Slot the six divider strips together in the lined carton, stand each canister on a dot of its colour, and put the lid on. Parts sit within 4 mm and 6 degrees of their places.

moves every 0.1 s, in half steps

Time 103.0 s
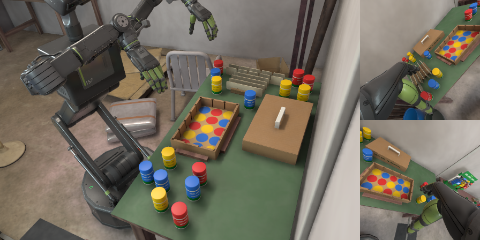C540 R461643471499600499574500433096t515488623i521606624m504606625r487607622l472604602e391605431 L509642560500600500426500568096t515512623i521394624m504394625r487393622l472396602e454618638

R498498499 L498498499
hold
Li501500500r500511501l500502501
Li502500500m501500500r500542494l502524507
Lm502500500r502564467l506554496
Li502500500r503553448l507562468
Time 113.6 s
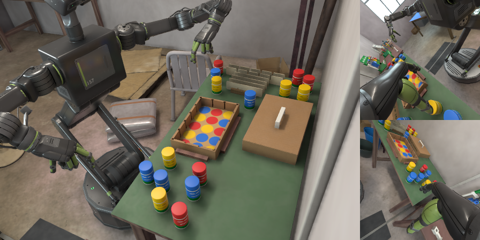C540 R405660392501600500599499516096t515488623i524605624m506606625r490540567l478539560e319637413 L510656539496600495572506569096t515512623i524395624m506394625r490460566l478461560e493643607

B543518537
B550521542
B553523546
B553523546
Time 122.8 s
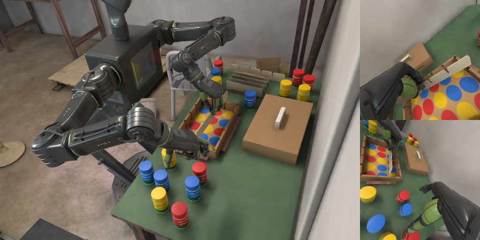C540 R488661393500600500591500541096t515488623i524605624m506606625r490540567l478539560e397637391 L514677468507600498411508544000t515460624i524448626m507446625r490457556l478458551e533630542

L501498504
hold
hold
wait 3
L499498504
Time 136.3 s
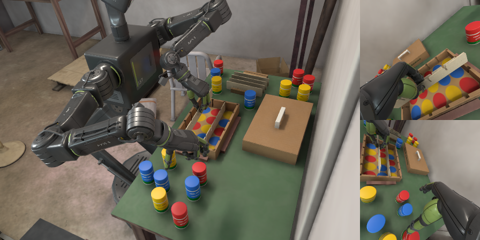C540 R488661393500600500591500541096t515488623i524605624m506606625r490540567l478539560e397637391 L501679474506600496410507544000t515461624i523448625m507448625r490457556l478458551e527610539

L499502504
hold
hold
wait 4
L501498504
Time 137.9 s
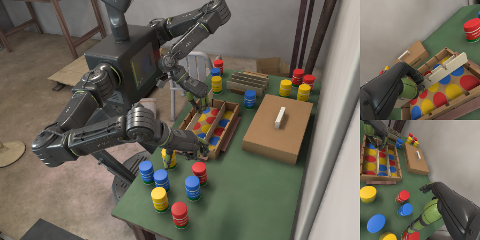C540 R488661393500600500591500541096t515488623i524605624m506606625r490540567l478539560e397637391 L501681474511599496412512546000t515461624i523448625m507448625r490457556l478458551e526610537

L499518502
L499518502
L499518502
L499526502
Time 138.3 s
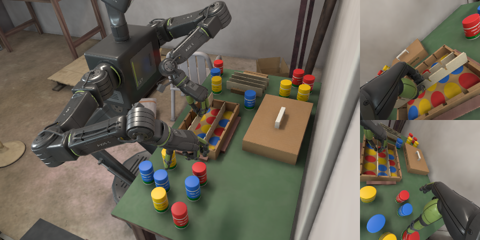C540 R488661393500600500591500541096t515488623i524605624m506606625r490540567l478539560e397637391 L501686474512599496412512546000t515461624i523448625m507448625r490457556l478458551e527613536

L499534504
L501534502
L499532502
L499526504e496512487
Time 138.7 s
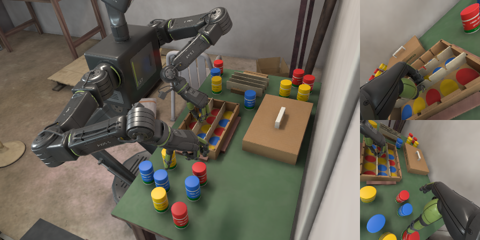C540 R488661393500600500591500541096t515488623i524605624m506606625r490540567l478539560e397637391 L501694474511599496412512546000t515461624i523448625m507448625r490457556l478458551e527618533

L499518502
L501510502
L499504502
hold
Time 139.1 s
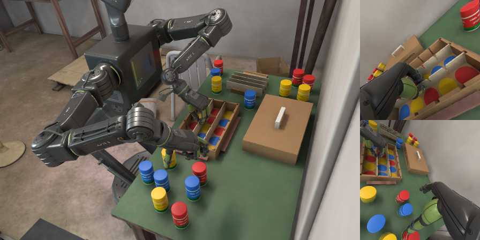C540 R488661393500600500591500541096t515488623i524605624m506606625r490540567l478539560e397637391 L501696474512599496412512546000t515461624i523448625m507448625r490457556l478458551e527619532

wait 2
Lt500491497i499504499m499505498
Lt501500500i500501500m500501500
Lt500502500i500498500m500498500
Lt500504500i500496500m500496500
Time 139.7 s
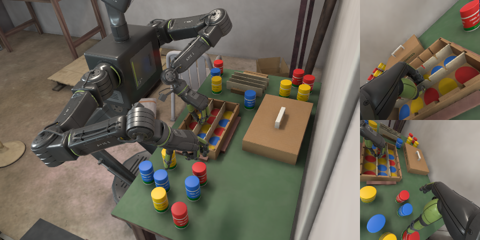C540 R488661393500600500591500541096t515488623i524605624m506606625r490540567l478539560e397637391 L501696474512599496412512546000t515463624i523447625m507447625r490457556l478458551e527619532

Lt500505500i500493500m500491500r500501502l500501501
Lt500506500i500493500m500492500r500504504l501503503
Lt500502500i500496500m500495500r500501505l501502505
Lr500501503
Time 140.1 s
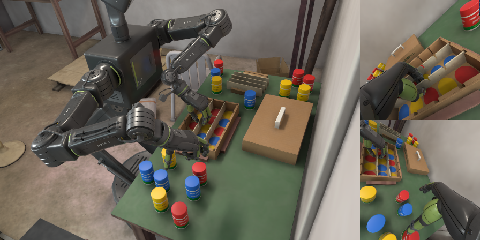C540 R488661393500600500591500541096t515488623i524605624m506606625r490540567l478539560e397637391 L501696474511599496412512546013t515468624i523440625m507439625r490459558l478460553e527619532

L501492502r500500506l500500502
L501480502l500500503
L504468505500504500500m499500500r500501505
L508458514500508500500l500500503
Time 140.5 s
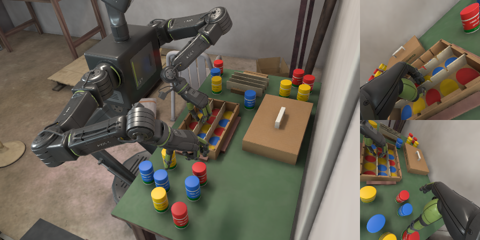C540 R488661393500600500591500541096t515488623i524605624m506606625r490540567l478539560e397637391 L501693475512599496413512547013t515467624i523440625m507439625r490460565l479461557e527617534

L519460524500516500500
L530470531501526502500
L536478540501532502500
L540482545501536502500e518490615
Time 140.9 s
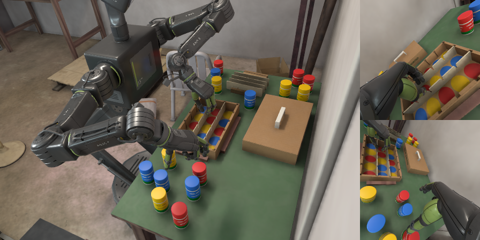C540 R488661393500600500591500541096t515488623i524605624m506606625r490540567l478539560e397637391 L507686481510599494422511562013t515467624i523440625m506439625r490460566l478461559e532613552

L540486545501538502500e512496621
L542490546501538502500e505506627
L542492544498538501500e493508623
L542494544501538502500
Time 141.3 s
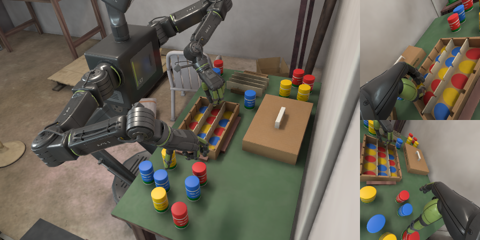C540 R488661393500600500591500541096t515488623i524605624m506606625r490540567l478539560e397637391 L517684490508599492443511582013t515467624i523440625m506439625r490460566l478461559e533613579

L540496547501538502500
L542496546501538502500
L542496546500538500500
L542496544500538500500e476518567
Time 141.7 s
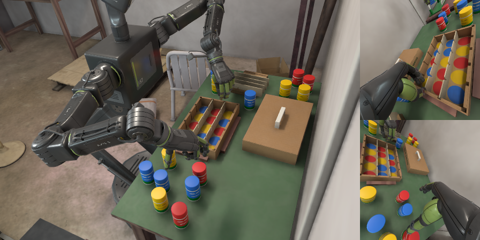C540 R488661393500600500591500541096t515488623i524605624m506606625r490540567l478539560e397637391 L526683500504600491468510594013t515467624i523440625m506439625r490460566l478461559e527615599

L542498544500538500500e479522556
L543500542502538499500e486534546
L541498542502538499500e490548538
L540500545502540499500e493542527
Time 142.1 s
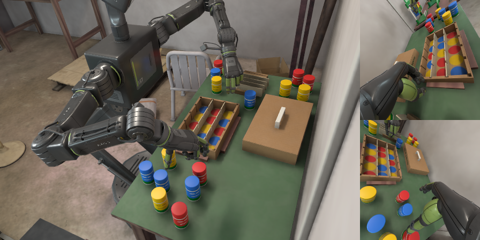C540 R488661393500600500591500541096t515488623i524605624m506606625r490540567l478539560e397637391 L534683507502600491492509599013t515467624i523440625m506439625r490460566l478461559e524623610

L540500545502540499500
L539500543500540500500
L539502543500540500500
L540500545502540499500
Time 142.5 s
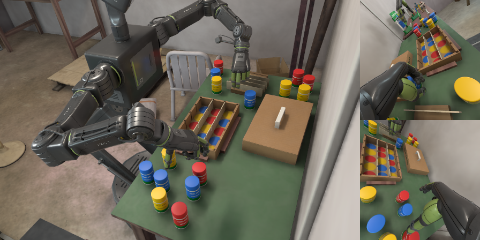C540 R488661393500600500591500541096t515488623i524605624m506606625r490540567l478539560e397637391 L545684518499600492525508596013t515467624i523440625m506439625r490460566l478461559e524629612

L537500541502536499500
L533502536502532499500
L527506530502526499500
L521506521500520500500
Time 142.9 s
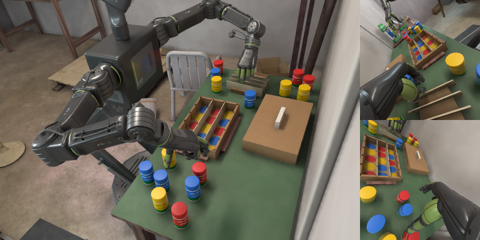C540 R488661393500600500591500541096t515488623i524605624m506606625r490540567l478539560e397637391 L552684526497600493548508588013t515467624i523440625m506439625r490460566l478461559e526632610

L513508515500514500500
L504510507e504496493
L499510502
hold
